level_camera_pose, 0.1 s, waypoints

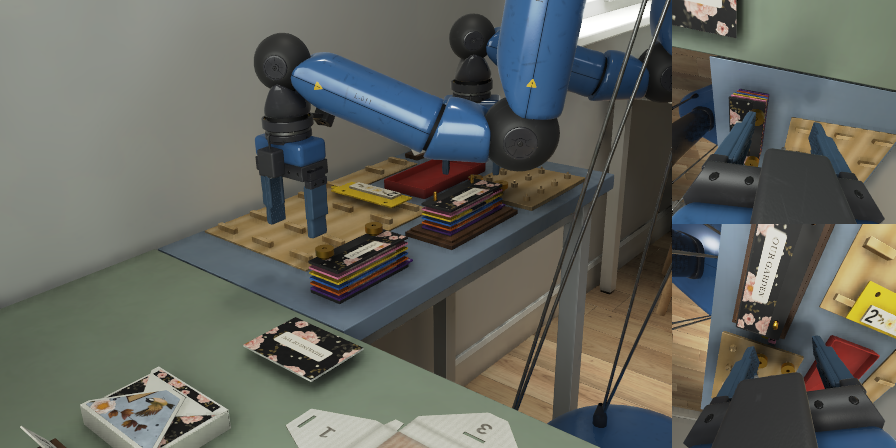R 213 430 1284, 0 100 1, -98 0 21, 75. L -80 404 1007, 0 100 0, -71 0 70, 75. Base. Camera 504, -2 38 93, 100 6 0
R553608571500600501402500521075 L480601502500600500429500570075 B500500500

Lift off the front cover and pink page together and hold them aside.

R550608559500600500410500543075
